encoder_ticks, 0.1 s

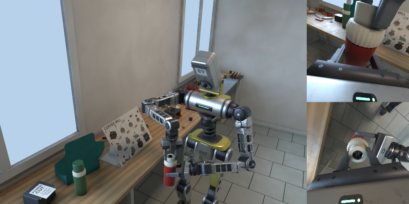R joints 90 12 -88 82 -90 92 -160, 461 -1 223, 0 -1 -100, -76 64 0, 49. L joints 11 21 -30 101 -101 37 -55, 463 -5 131, 46 -87 -21, -88 -47 0, 68. Torso joints 465. Base. Camera 1380 613 1010, -72 -58 -38, -63 77 1
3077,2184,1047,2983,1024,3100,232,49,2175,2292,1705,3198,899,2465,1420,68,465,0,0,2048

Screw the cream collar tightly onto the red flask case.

3076,2183,1047,2983,1024,3100,330,43,2175,2292,1705,3199,899,2464,1421,58,465,0,0,2048
